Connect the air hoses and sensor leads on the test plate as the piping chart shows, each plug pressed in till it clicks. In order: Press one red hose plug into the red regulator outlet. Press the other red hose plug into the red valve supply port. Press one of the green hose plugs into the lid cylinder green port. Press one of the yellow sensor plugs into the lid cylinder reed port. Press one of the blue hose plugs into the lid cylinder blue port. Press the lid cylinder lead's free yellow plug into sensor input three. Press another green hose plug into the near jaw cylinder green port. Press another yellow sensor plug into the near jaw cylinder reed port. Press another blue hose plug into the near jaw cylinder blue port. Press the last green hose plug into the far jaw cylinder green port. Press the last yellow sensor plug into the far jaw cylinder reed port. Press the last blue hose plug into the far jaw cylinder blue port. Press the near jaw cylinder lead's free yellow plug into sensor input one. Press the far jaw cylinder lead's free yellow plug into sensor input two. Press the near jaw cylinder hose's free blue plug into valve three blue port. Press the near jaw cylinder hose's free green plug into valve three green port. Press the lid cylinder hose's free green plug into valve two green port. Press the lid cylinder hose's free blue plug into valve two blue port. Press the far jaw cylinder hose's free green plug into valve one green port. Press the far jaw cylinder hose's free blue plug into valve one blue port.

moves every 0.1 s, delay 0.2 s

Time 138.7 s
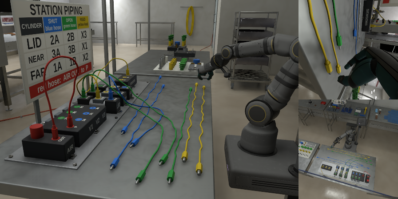C518 R568576569517572567402505520011t513523604i513556605m505536562e630527471

R498510500
R496520499501500499500
R497527500
R498526502
R499521503
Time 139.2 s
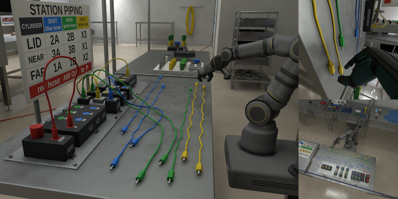C518 R568577569517572567402505520011t513523604i513556605m505536562e629527471

R500515504
R500508503
R500504502
hold
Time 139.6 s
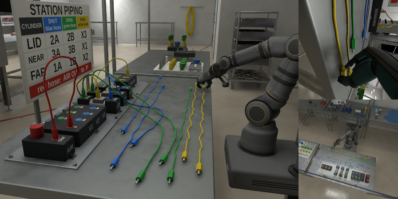C518 R567586569518571568402505520011t513523604i513556605m505536562e626525473

Ri500501500
hold
Rt500503500i500498500
Rt500505500i501497500
hold
Rt500505500i501496500
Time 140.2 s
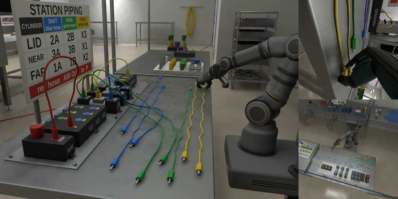C518 R567587569517571568402505520010t513523604i512555605m505536562e626525473

Rt500504500
Rt500505500i501496500
Rt500504499i501496499
Rt501512496i502487496m500500498
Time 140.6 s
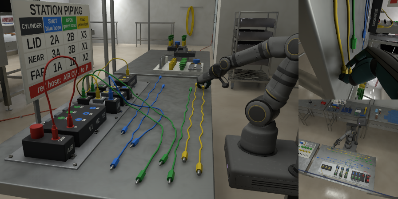C518 R567587569517571568402505520005t513528605i513555605m505536562e626525473

Rt502519492i504480492m500500497
Rt502520491i504477491
Rt502520491i504476490m500500497
Rt502518492i503477491m500500497
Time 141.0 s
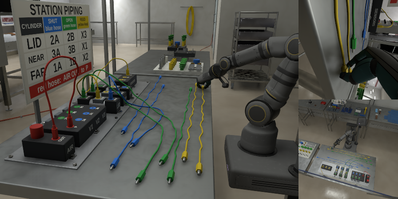C518 R567586570517571568402504520001t513532604i514554605m505536560e626525473

R501503499
R500492499i504477491m500500497
R497479497498500500500
R488466493494501502500t501516493i503481492m500500498
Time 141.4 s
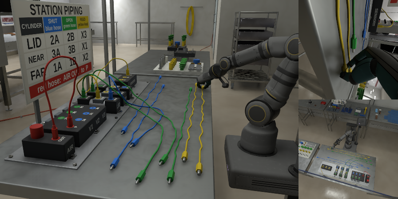C518 R567587570517571568402505520000t513532604i513553605m505536557e626525473

R478461488490502504500t500510496i499488495m500500498
R467465483485503505500t501508497i500491497
R459472481482503507500t500510497m500501498
R455478480480504508500i501492498
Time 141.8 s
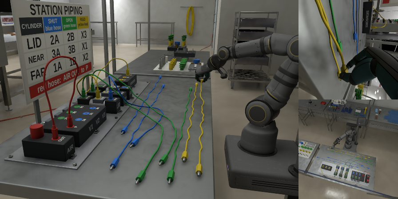C518 R563576566516577562402504521002t514530604i513551605m505537554e628526472

R453480480479504509500t500511496i501490497
R453480479479504509500t501513495i502488496
R454480479479503509500t501515494i502485494
R454481480479503509500t501517493i503483493
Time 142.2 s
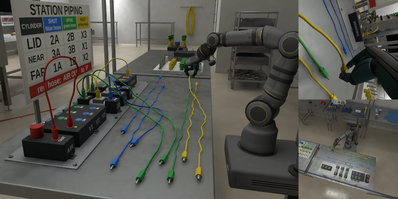C518 R547568558511590541403501525002t514530604i513552605m505537553e622523477

R454481480479504509500t501519492i503481492
R453483480479504509500t502521491i504480491
R452484478479504509500
R450486478479504509500
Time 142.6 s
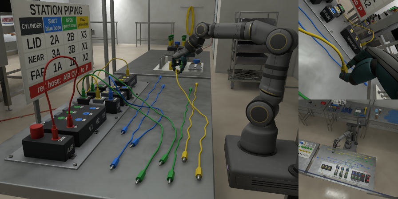C518 R531561550503599516405498530001t514531604i513551605m505537553e614521484

R449487477479504509500
R447490476479504509500
R446492474480504509500
R444495473480504509500
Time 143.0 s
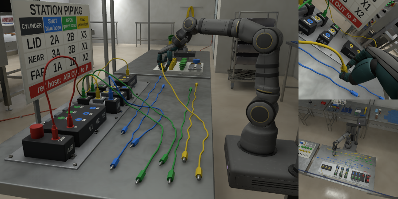C518 R513556541493599490407497536001t514530604i513551604m505537552e604521491

R443497473480504509500
R443499473480503509500
R443501473481503508500
R443502472482504508500
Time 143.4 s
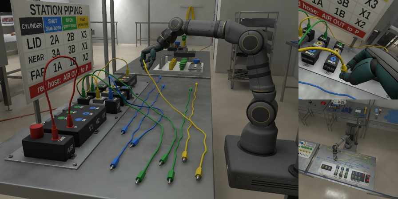C518 R496554532484594470409497540001t514530604i513551604m505537553e593523496

R443503471482504508500
R444504472482504509500
R446507474483503508500
R454515478486503507500
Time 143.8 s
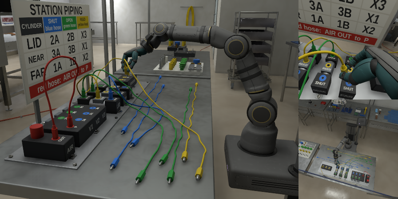C518 R473555519473581448411499545001t514530604i513551604m505537552e581527500

R464522483491502505500
R477526489495502503500
R487524494
R494516497t501515494i502487495
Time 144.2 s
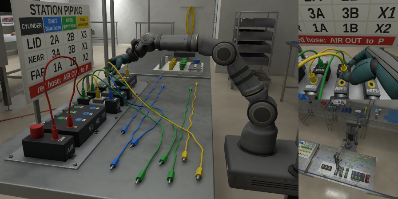C518 R458559512467571438412501547001t514530604i513551604m505537553e571534503

R498508500t500509497i501493498
hold
Ri501492498
hold
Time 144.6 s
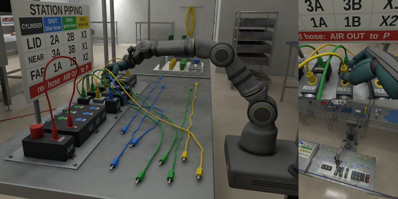C518 R455565510466569437412500548002t514530604i513552605m505537553e569536503

hold
hold
R501499500
hold
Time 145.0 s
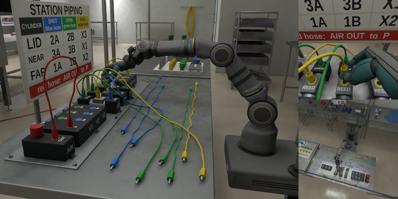C518 R455565510465569437412500548002t513530604i513552605m505537552e569536503

R501499500
hold
hold
R500504499
R501508499
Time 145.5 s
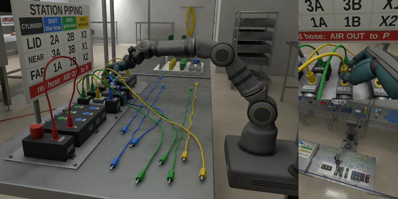C518 R455565510465569437412500548002t513530604i513552605m505537552e569535503

R501510499
R501509500
R500506500
hold
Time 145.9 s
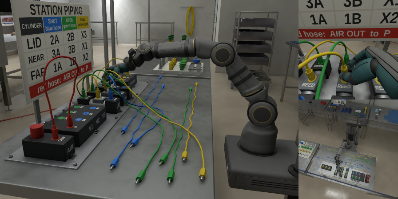C518 R455568509465569437412500548002t513530604i513552605m505537552e569535503

Rt500510497i502489497
Rt500513496i502487496
Rt500515495i502485495
Rt501517493i503484493
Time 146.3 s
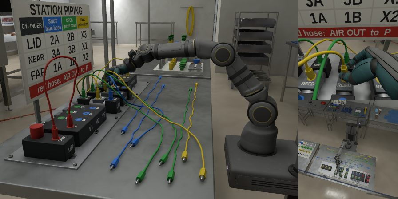C518 R455569509465569437412500548002t514530604i513552605m505537552e570535503

Rt501522490i504479490
R500501500500500501500t502528485i505473486
R500501500t503529485i505473486
R501502500500500502500
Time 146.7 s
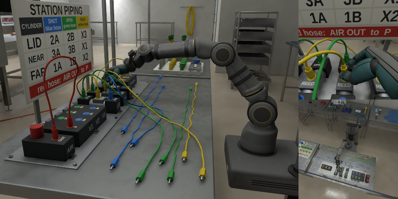C518 R455569509465569437412500548001t514531604i514551605m505537552e569535503

R501504501t502528485
R501507501499500501500
R500510500
R500513499
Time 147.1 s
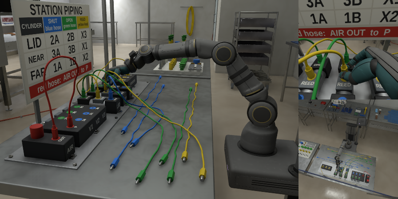C518 R456569510464568437412498548000t514531604i513551605m505537552e570535503

R500514499
R500513499
R500511498
R501509498
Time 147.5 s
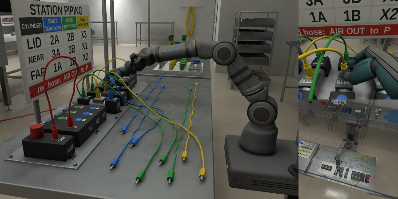C518 R456571510463568436413498548000t515532604i513551605m505537552e571535504

hold
R500509499
R500509499
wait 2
R500503500
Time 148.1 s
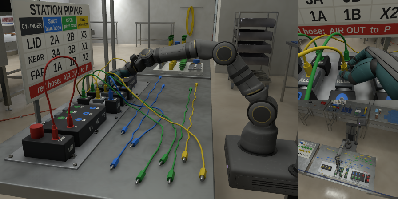C518 R456572509463567436413497548000t516533603i513552605m505537552e571534504

R500499500
R500497500
R500497501
R500497501500500500500
Rt503527485i506471485
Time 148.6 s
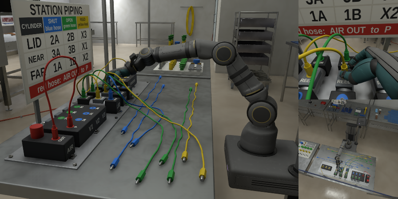C518 R456571509464568436412498548000t515533603i513552605m505537552e571535504

Rt501521490i504477490
Rt502522490
Rt502525488i505474488
Rt502521491i503479491
R500499501t501508497i501493498
